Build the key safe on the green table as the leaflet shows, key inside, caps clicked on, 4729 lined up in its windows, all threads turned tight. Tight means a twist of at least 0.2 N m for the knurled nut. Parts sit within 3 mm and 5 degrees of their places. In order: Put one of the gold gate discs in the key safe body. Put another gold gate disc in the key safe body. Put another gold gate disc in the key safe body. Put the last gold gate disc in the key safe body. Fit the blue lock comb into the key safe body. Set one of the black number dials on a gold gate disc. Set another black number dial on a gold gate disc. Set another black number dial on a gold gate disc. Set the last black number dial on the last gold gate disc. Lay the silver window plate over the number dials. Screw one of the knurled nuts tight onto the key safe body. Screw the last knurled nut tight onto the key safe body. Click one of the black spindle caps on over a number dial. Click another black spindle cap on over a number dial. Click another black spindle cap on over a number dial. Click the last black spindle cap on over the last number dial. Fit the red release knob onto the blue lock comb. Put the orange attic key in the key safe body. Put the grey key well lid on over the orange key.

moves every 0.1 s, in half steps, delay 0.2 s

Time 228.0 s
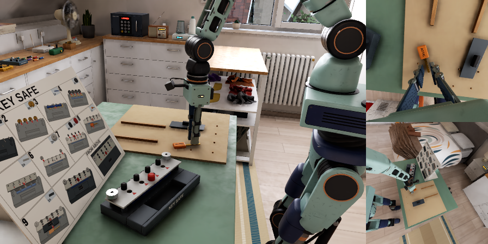C523 R512604470500600500476500597021e551456483

R500506500
hold
hold
R500502500500500500479
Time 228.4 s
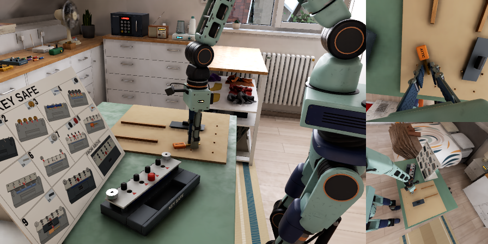C523 R512607471500600500476500597021e549458483

hold
hold
hold
hold
hold
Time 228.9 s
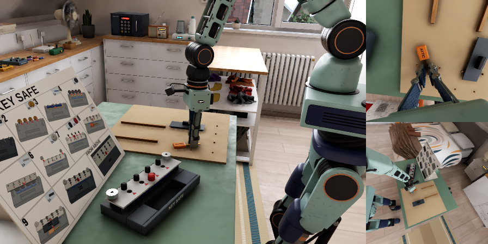C523 R512607471500600500476500597008e549459483

hold
hold
R500468500
R499436496
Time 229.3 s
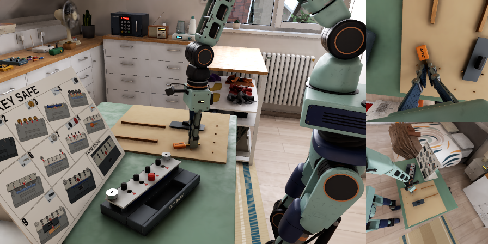C523 R512607471500600500476500597007e549459483

R495408479500494500500
R490404454499486498500
R480432417499472498500
R472470384500460500500
